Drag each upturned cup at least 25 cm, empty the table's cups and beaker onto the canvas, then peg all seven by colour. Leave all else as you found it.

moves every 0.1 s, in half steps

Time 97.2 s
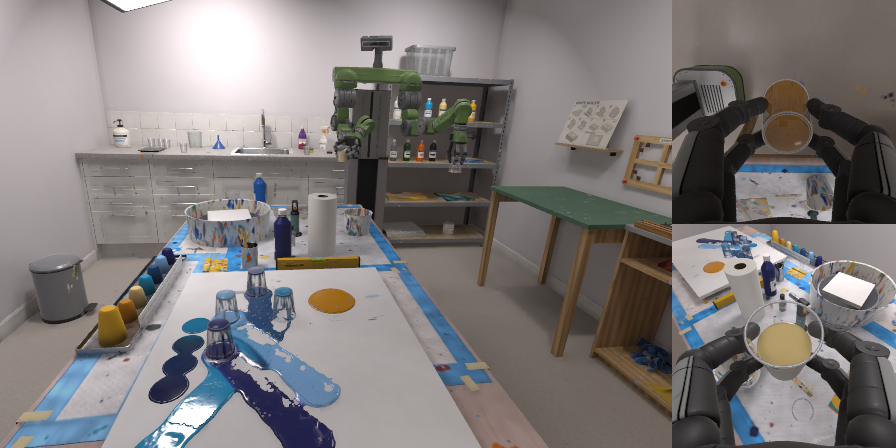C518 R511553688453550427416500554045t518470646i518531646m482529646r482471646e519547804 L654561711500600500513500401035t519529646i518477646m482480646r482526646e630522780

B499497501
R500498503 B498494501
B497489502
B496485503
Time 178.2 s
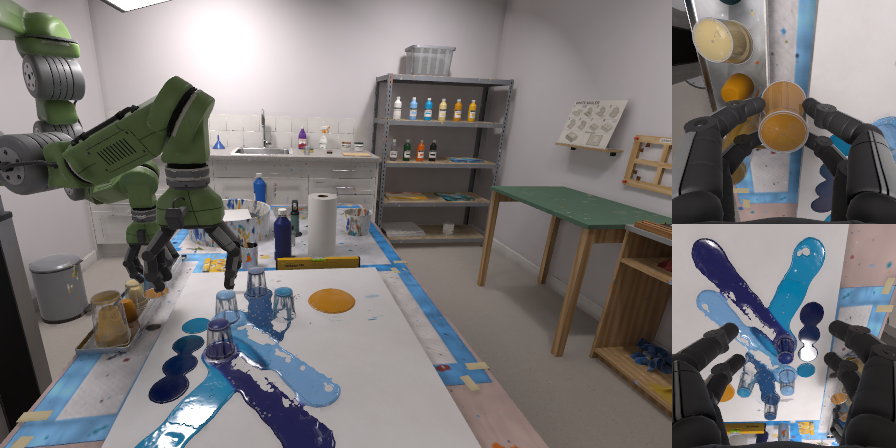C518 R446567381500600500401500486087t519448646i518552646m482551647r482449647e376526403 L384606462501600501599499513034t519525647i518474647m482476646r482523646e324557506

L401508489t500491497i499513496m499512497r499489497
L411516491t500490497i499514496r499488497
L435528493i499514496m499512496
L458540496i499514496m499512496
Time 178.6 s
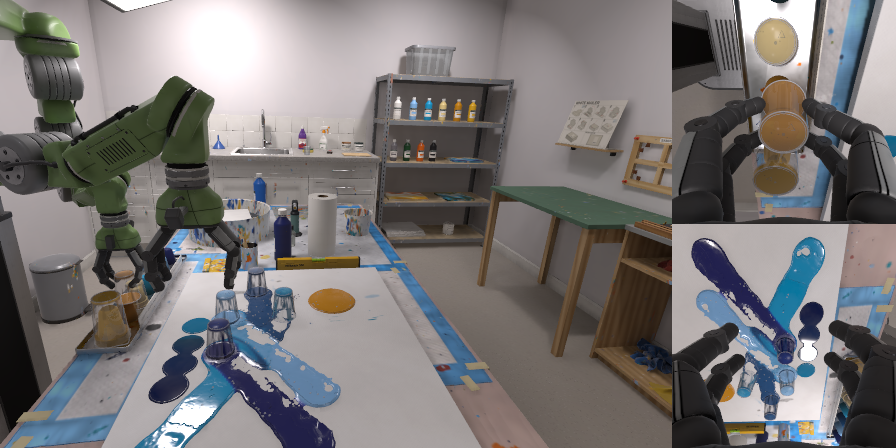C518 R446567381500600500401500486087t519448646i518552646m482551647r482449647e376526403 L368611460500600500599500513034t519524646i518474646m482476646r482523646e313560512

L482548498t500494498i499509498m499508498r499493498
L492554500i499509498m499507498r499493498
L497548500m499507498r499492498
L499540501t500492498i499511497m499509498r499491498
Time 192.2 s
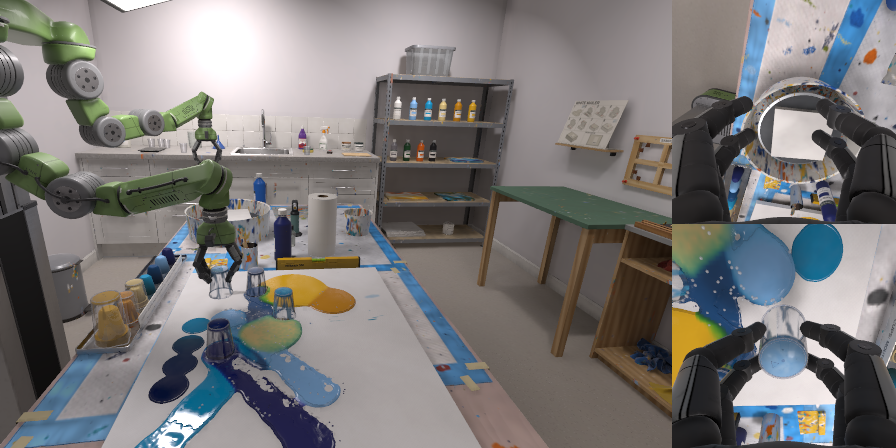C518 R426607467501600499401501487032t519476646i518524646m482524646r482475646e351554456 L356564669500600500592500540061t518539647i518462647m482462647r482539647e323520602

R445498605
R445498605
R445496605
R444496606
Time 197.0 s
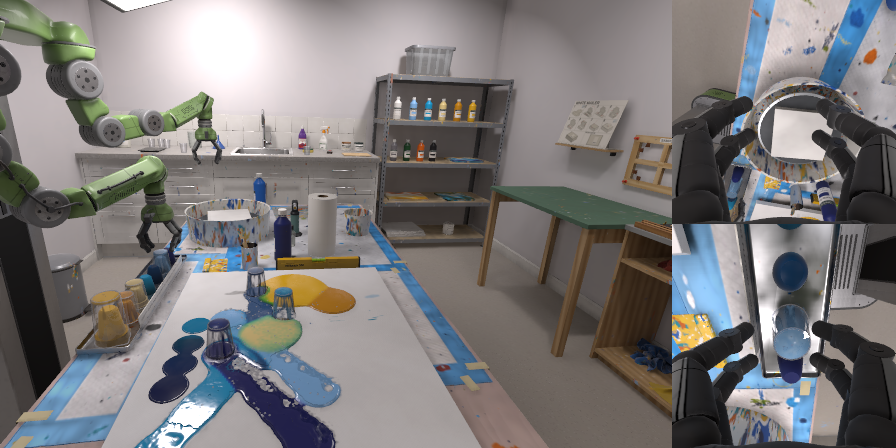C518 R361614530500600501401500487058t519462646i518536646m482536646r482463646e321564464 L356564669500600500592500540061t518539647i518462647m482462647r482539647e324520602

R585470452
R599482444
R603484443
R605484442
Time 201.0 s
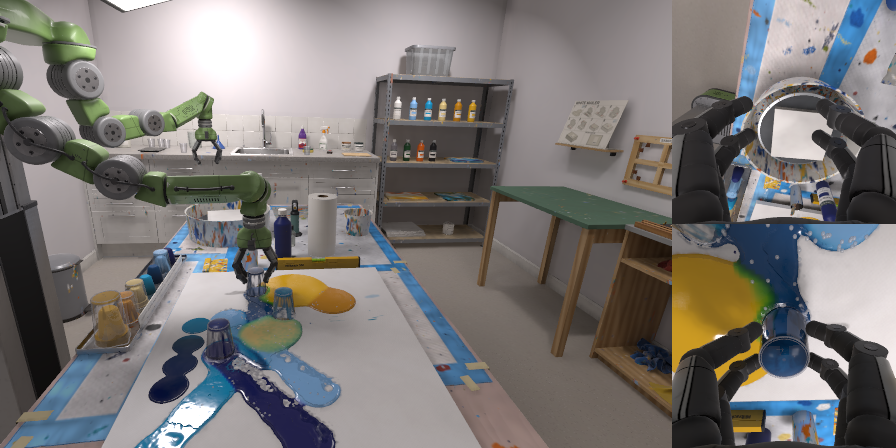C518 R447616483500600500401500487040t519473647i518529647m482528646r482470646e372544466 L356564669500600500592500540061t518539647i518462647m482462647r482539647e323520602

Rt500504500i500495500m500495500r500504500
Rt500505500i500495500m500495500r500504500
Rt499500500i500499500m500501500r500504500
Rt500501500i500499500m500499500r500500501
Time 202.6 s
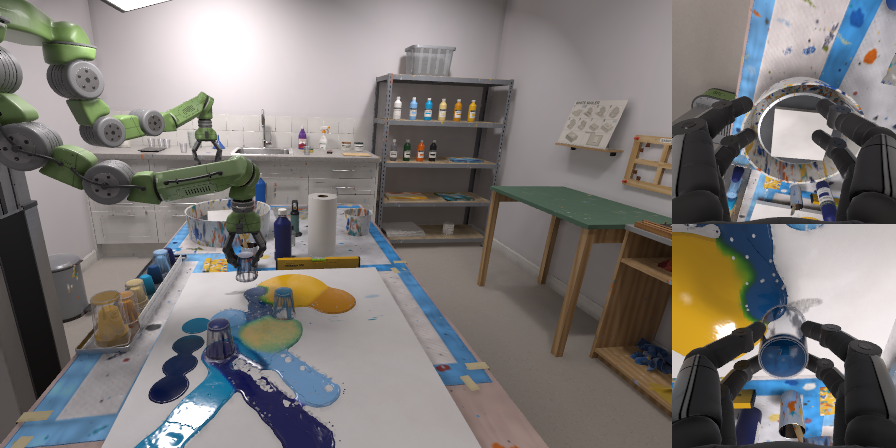C518 R437607490500600500401500487032t519476646i518524646m482524646r482475646e364548467 L356564669500600500592500540061t518539647i518462647m482462647r482539647e323520602

R397494563i500487496m500488496r500512496
R394496565t499509497
R395498567
R394498568
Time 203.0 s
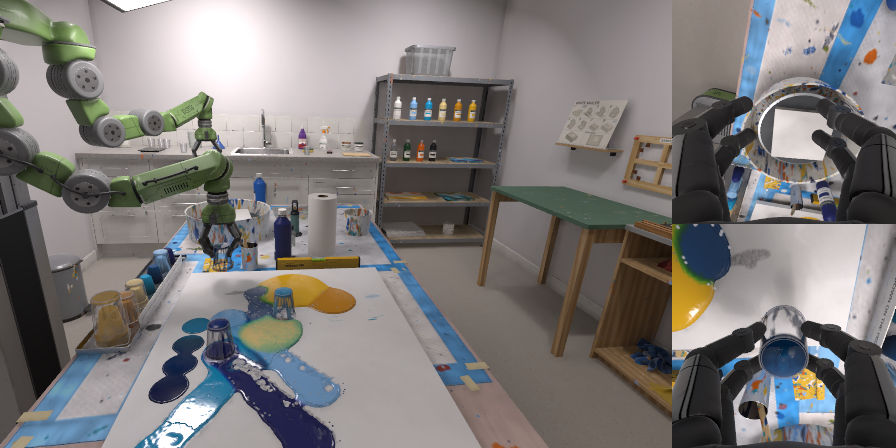C518 R415606504501600500401501487032t518476646i518524646m482524646r482475646e349555469 L356564670500600500592500540061t518539647i518462647m482462647r482539647e323520602

R395498567
R400498563
R417498552
R438498537
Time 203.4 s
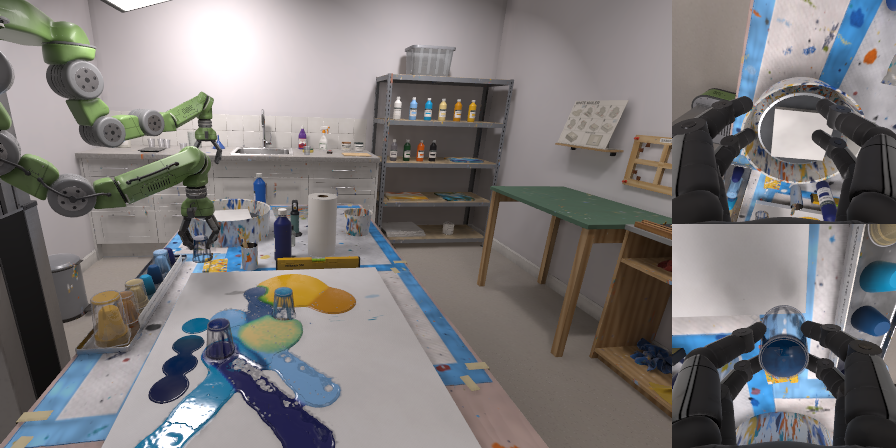C518 R397605516500600500401500487032t518476646i518524646m482524646r482475646e337558470 L356564670500600500592500540061t518539647i518462647m482462647r482539647e324520602

R466498519
R484500507t500506498i500491497m500492498r500507498
hold
hold
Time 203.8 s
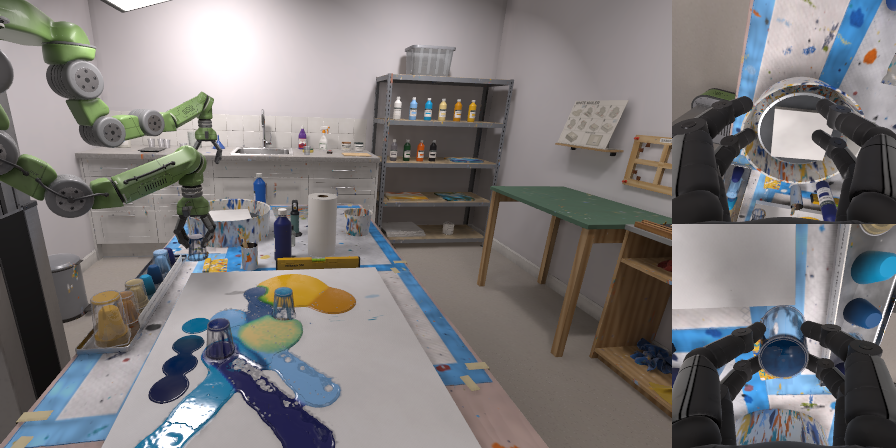C518 R394605518500600500401500487032t519476646i518524646m482524646r482475646e335558470 L356564669500600500592500540061t518539647i518462647m482462647r482539647e324520602

R500498497i500492498
R493498498
R480500497
R458502493
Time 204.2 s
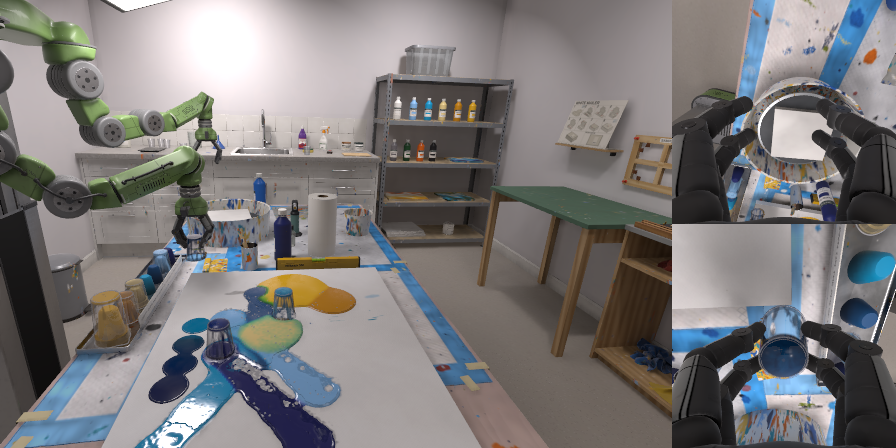C518 R391605518500600500401500487033t519476646i518524646m482524646r482475646e334559469 L356564670500600500592500540061t518539647i518462647m482462647r482539647e323520602

R434504491
R413506489
R401506486
R401510486t500508498i500489497m500490497r500510497
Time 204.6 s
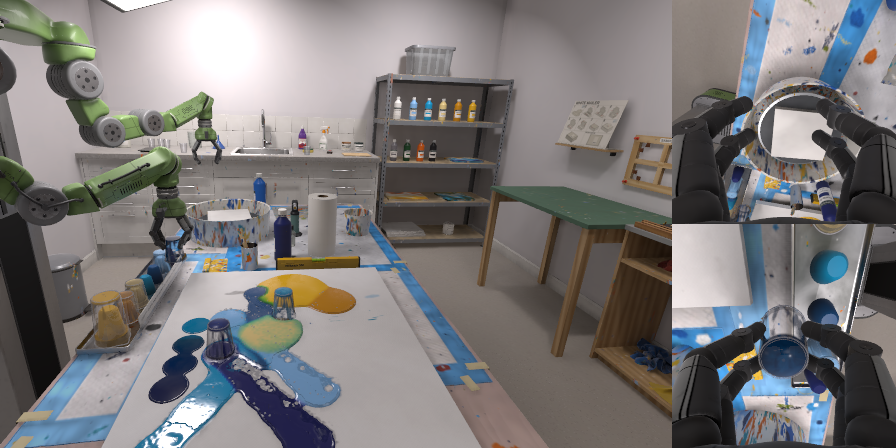C518 R374607516500600500401500487033t519476646i518524646m482524646r482475646e324561462 L356564669500600500592500540061t518539647i518462647m482462647r482539647e323520602

R406514488t500509498i500488497m500489497r500512497
R425522491m500488497
R449534493i500487497
R472546497t500507498i500489497m500490498r500510498
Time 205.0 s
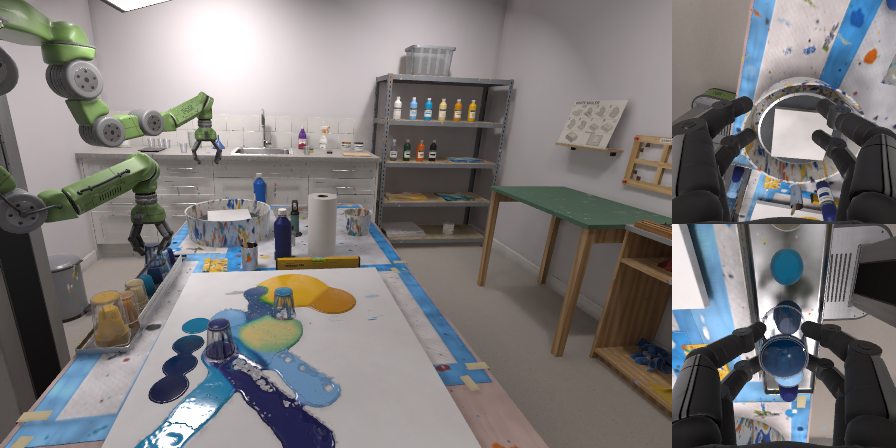C518 R360612515500600500401500487032t519476646i518524647m482524646r482475646e315564454 L356564669500600500592500540061t518539647i518462647m482462647r482539647e324520602

R487552498t500506498i500491497m500492498r500507498
R496550498
R500544497t500507498i500490497m500490497r500509497
R500532497t500508498i500489497m500489497r500511497
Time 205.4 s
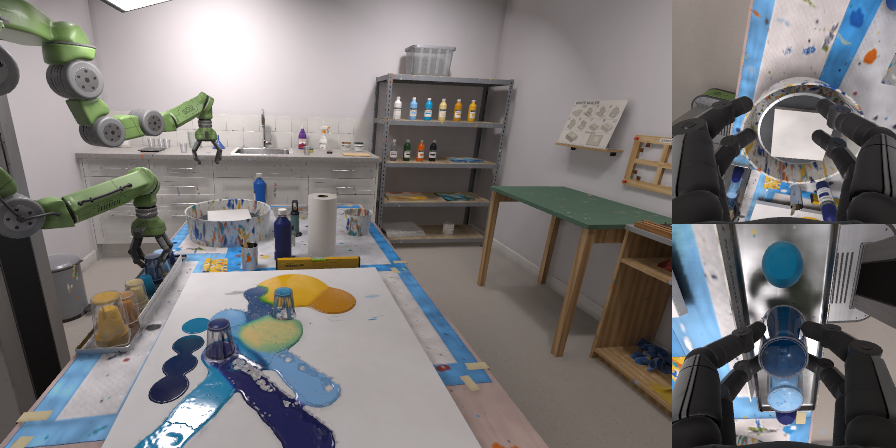C518 R359622515500600500401500487032t519476646i518524646m482524646r482475646e314566453 L356564669500600500592500540061t518539647i518462647m482462647r482539647e324520602

R499520499t500506498i500491498m500492498r500508498
R497510497
hold
hold
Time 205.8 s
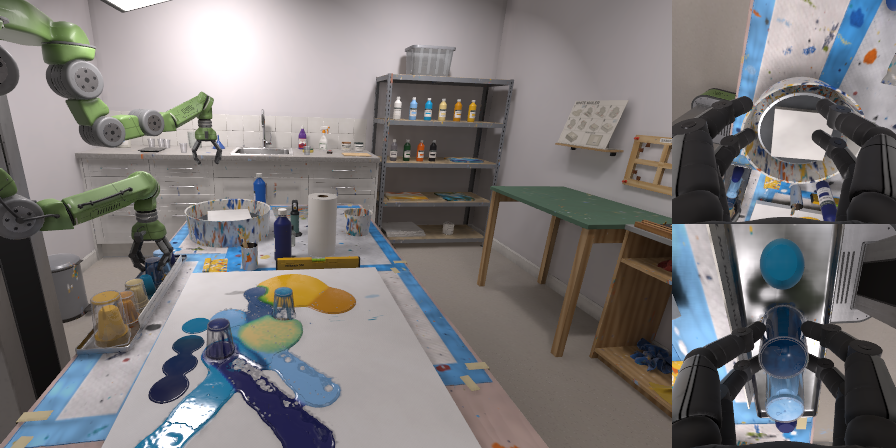C518 R359624515500600500401500487033t519476646i518524646m482524646r482475646e314567452 L356564669500600500592500540061t518539647i518462647m482462647r482539647e324520602

hold
Rt500503499i500495499m500496499r500504499
Rt500500501i500499500m500499500r500501500
Rt500499500i500501500m500501500r500499500
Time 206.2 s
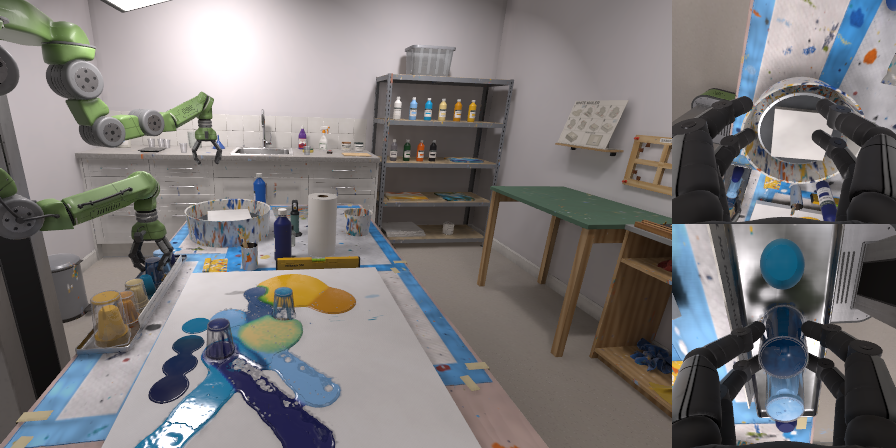C518 R359624515500600500401500487035t519475647i518525647m482525647r482474646e314567452 L356564669500600500592500540061t518539647i518462647m482462647r482539647e324520602

R499496499t500499500i500502500m500502500r500499500
R499484499t500498500i500502500m500502500r500498500
R500468497t500497500i500503500m500503500r500497500
R507450487t500491500i500509500m500509500r500491500
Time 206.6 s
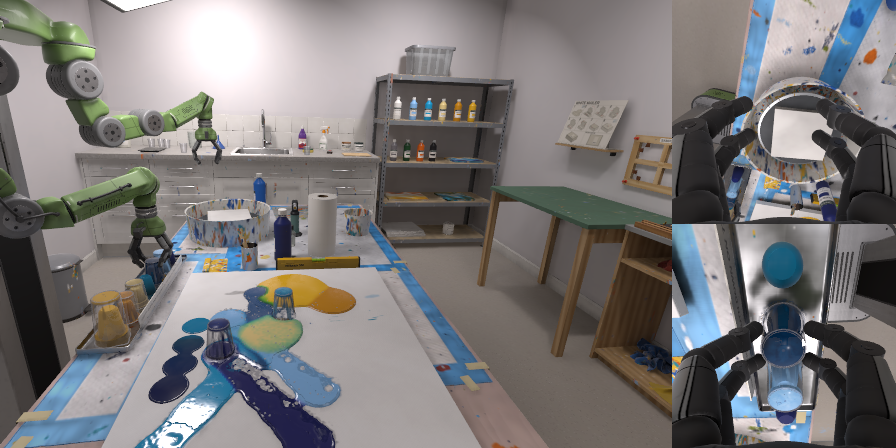C518 R360620514500600500401500487040t519472647i518528647m482528647r482471646e314566452 L356564669500600500592500540061t518539647i518462647m482462647r482539647e324520602

R519442474t499489500i500512500m500512500r500489500
R539454449
R558472425
R570484411t500498500
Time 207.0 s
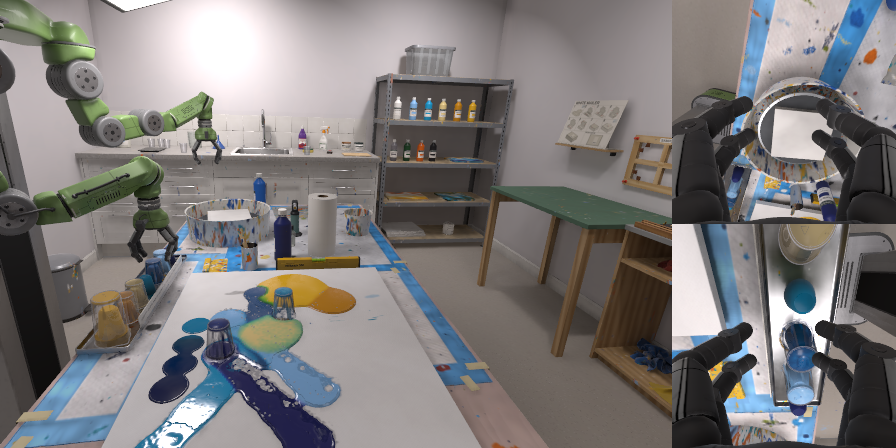C518 R369612503499600501401500487061t518462647i518539647m482538647r482462646e313564452 L356564669500600500592500540061t518539647i518462647m482462647r482539647e324520602

R574488407
R576488406
R574488407
R574488407
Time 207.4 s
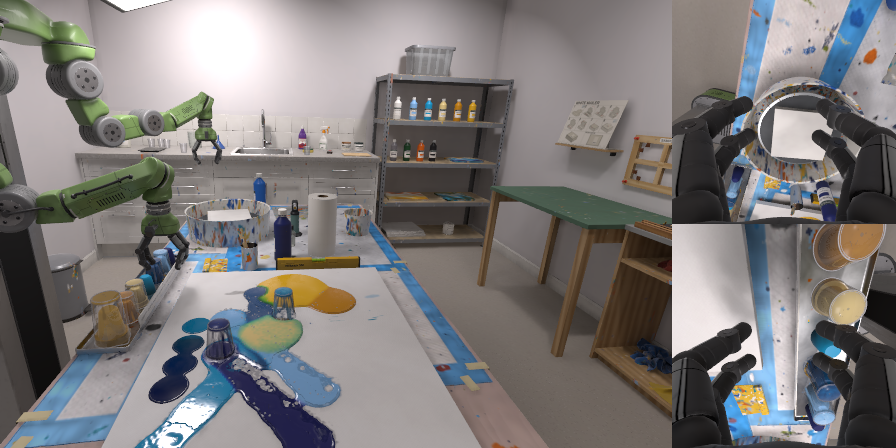C518 R384609484499600501401499487062t518461647i518539647m482539647r482461646e315562453 L356564669500600500592500540061t518539647i518462647m482462647r482539647e324520602

R574488407
R577488407
R574488407
R576486406
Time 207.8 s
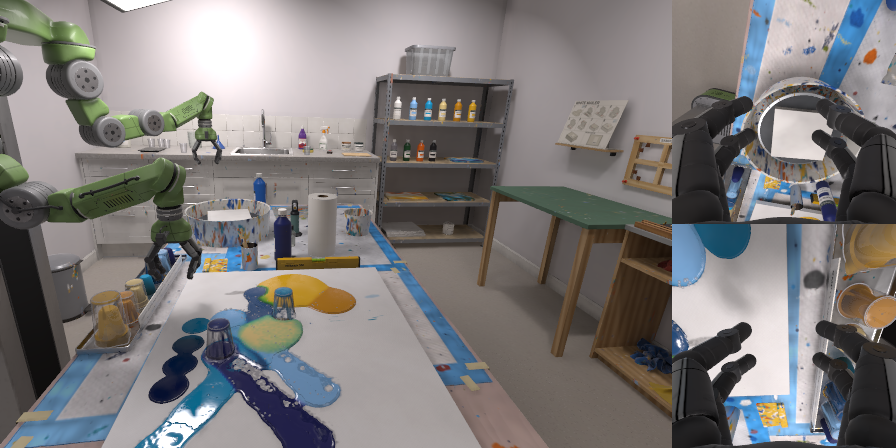C518 R400607466499600501401499487062t518461647i518539647m482539647r482461646e324560454 L356564669500600500592500540061t518539647i518462647m482462647r482539647e324520602

R574488407
R574488407
R576486406
R576486406
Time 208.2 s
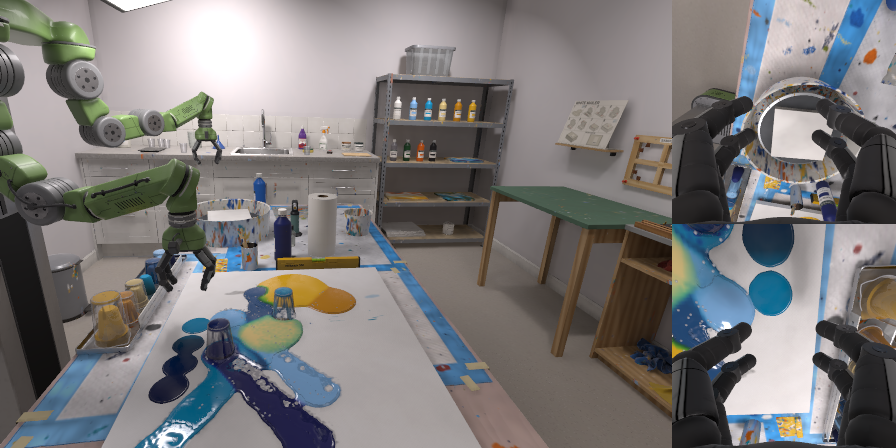C518 R416604447499600501401499487062t518461647i518539647m482539647r482461646e338557451 L356564669500600500592500540061t518539647i518462647m482462647r482539647e324520602

R574486407
R576488408
R576486408499500496500
R571486410
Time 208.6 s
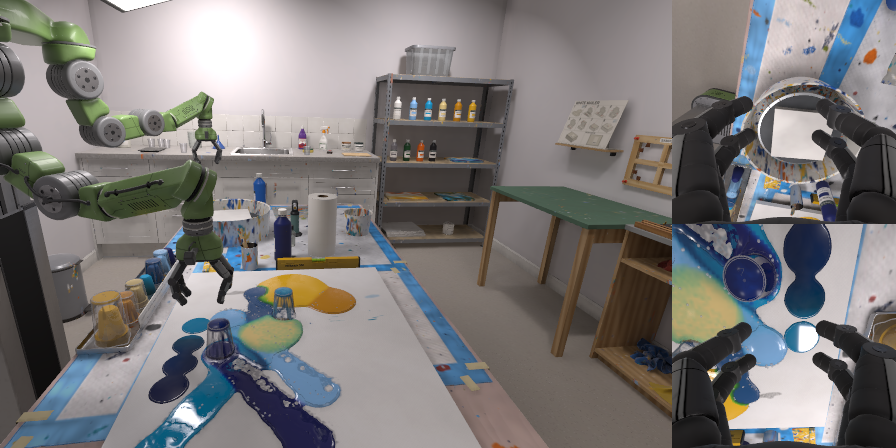C518 R431602428500600501401500487062t518461647i518539647m482539647r482461646e355551444 L356564669500600500592500540061t518539647i518462647m482462647r482539647e323520602

R564488417
R548490437
R532494461
R515496481
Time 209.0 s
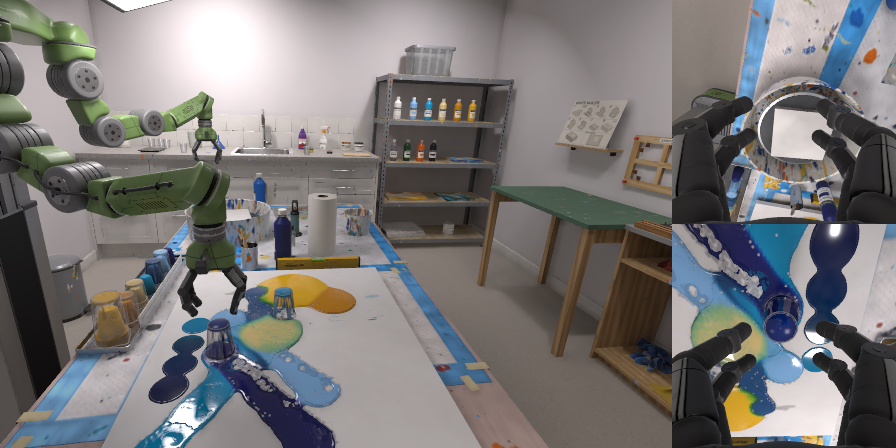C518 R440600417500600501401500487062t518461647i518539647m482539647r482461646e366544438 L356564669500600500592500540061t518539647i518462647m482462647r482539647e323520602

hold
hold
hold
hold
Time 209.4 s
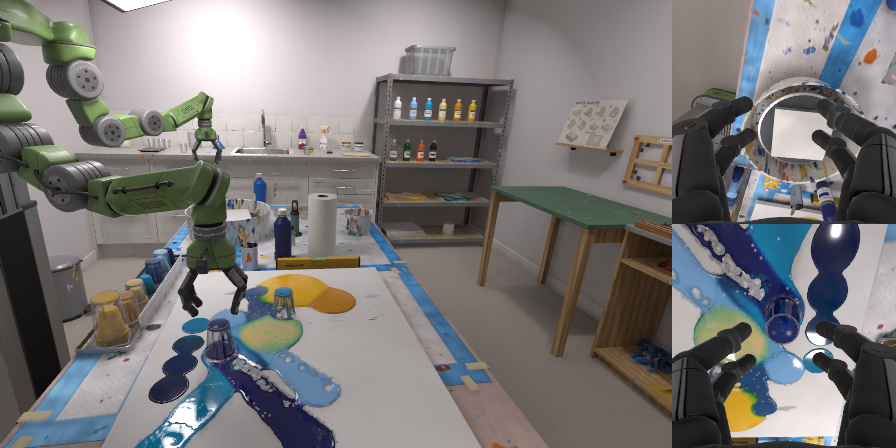C518 R441600417501600500401501487062t518461647i518539647m482539647r482461646e366544437 L356564669500600500592500540061t518539647i518462647m482462647r482539647e323520602

hold
R500502500
hold
hold
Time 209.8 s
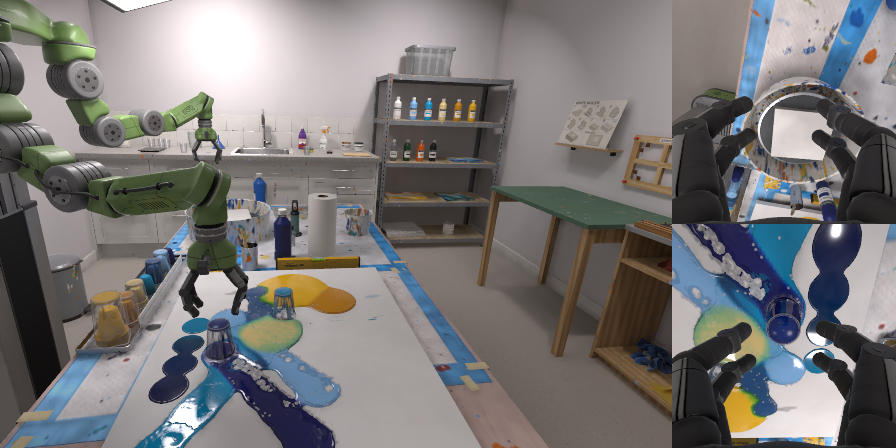C518 R441601417501600500401501487062t518461647i518539647m482539647r482461646e366544438 L356564669500600500592500540061t518539647i518462647m482462647r482539647e323520602

hold
R497506497t500505500i500495500m500495500r500505500
R497516497
R499532499i500495500
